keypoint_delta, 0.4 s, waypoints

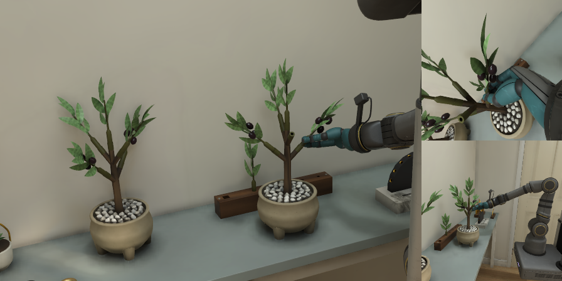R 180 516 1291, -98 10 15, 18 47 86, 3, tips 13 30 104, 18 45 105, 4 47 105. Base. Camera 728, -3 36 93, 100 7 0

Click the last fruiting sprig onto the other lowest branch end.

R501498500502502504500497497t503527486i498481491m500493497 B500500500
